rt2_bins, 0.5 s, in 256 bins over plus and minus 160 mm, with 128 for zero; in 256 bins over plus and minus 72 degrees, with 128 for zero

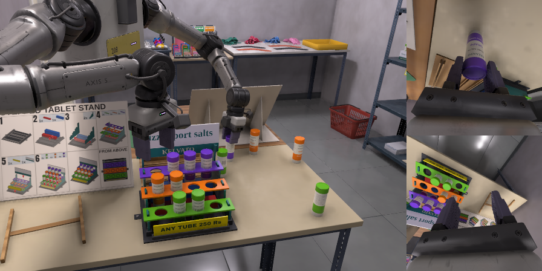R 342 -360 360, 0 0 -100, -39 -92 0, 60. L 388 266 105, -11 -13 -99, 75 -66 1, 40. Base. Camera 619 -957 695, -25 87 -42, 96 28 2

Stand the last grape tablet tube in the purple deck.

0 128 128 128 128 128 128 92 119 109 179 129 128 115 162 128 128 128
